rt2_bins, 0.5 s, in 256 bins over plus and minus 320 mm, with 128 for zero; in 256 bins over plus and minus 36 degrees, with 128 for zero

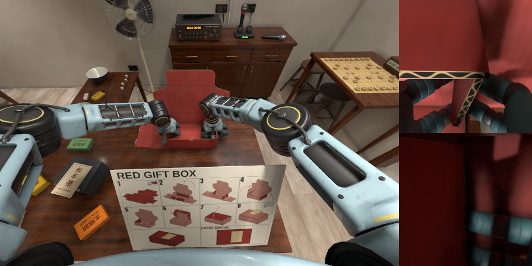R 572 -73 -11, 4 -14 -99, 2 99 -14, 5, tips 19 -14 106, 19 7 102, -19 7 103, -19 -14 107. L 574 141 23, 34 -1 -94, 0 100 -1, 0, tips 18 -2 126, 19 -15 128, -19 -5 122, -19 9 122. Base. Head 0 53. Camera 123 2 605, 61 0 -80, 0 -100 0

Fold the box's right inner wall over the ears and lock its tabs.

0 128 128 138 137 137 130 227 128 126 128 128 129 128 128 129 128 128 127 128 128 128 128 128 128 128 255 128 128 128 128 128 128 128 128 128 128 128 128 128 128 128 128 128
